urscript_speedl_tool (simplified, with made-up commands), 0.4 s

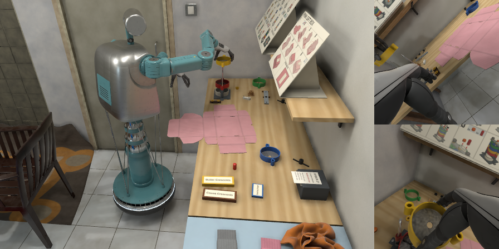R 219 709 1972, 7 94 33, 99 -2 -16, 96, tips 15 -13 123, 21 101 125, 5 100 126. L -92 853 1877, 4 100 0, -99 4 12, 96, tips 15 12 123, 21 -106 124, 4 -106 125. Base. Camera 988, -2 53 85, 100 5 0

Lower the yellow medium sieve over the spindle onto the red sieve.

right: speedl(in_tool([0.010, -0.012, 0.037, 0.03, 0.00, -0.05]), a=5)
right: rq_move(33)
right: set_thumb([0.000, 0.000, 0.000])
right: set_index([0.000, 0.000, 0.000])
right: set_middle([0.000, 0.000, 0.000])
left: speedl(in_tool([0.000, 0.000, 0.000, 0.00, 0.00, 0.00]), a=5)
left: rq_move(0)
left: set_thumb([0.000, 0.000, 0.000])
left: set_index([0.000, 0.000, 0.000])
left: set_middle([0.000, 0.000, 0.000])
set_base([0.000, 0.000, 0.000])
